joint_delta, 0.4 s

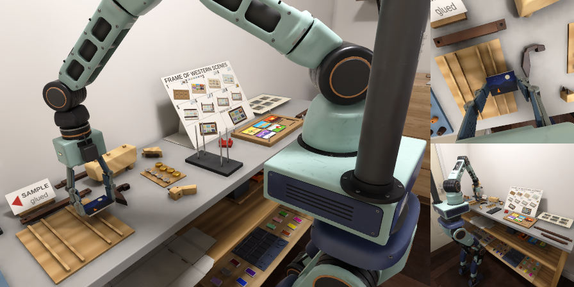R joints -36 51 -1 83 1 46 33, 499 335 57, 0 0 -100, 2 -100 0, 71. Torso joints 384. Base. Camera -164 573 477, 62 -66 -41, -75 -66 -6

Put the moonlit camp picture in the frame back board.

R611432503571497498392492
